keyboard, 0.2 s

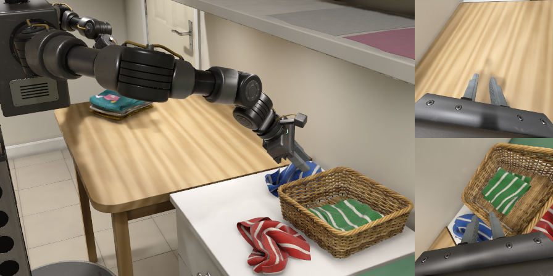R 231 547 1074, 64 75 15, -17 32 -93, 24. L -282 559 1720, 56 72 -41, -80 33 -51, 25. Camera 691, -1 40 91, 100 2 0

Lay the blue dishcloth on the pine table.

R> a8 w13 k5 q6 l1
